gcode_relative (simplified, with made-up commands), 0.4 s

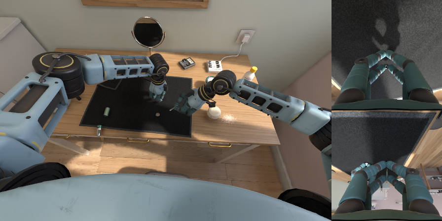R 432 -27 101, 0 57 -82, -100 0 0, 0, tips 19 -7 131, 19 6 130, -19 8 131, -19 -8 131. L 529 88 33, 3 6 -100, 93 -36 1, 0, tips 19 4 132, 19 -8 133, -19 -10 131, -19 10 131. Base. Head 6 60. Camera 121 6 618, 49 5 -87, 10 -100 0

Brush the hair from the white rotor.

T2 G91 G1 X-54.6 Y4.2 Z15.0 A-0.1 B-0.2 C11.7 S0.0
